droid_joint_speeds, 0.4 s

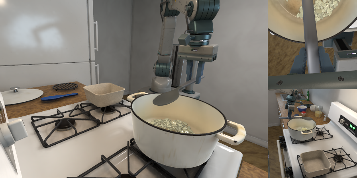R joints -30 19 17 94 1 75 46, 384 337 234, -15 0 -99, 0 -100 0, 23. Torso joints 560. Camera 880 518 337, -69 -66 -30, -70 71 5

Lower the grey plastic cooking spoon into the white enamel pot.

[0.02, 0.05, 0.01, -0.02, 0.03, 0.01, -0.02, 1.00, 0.000]
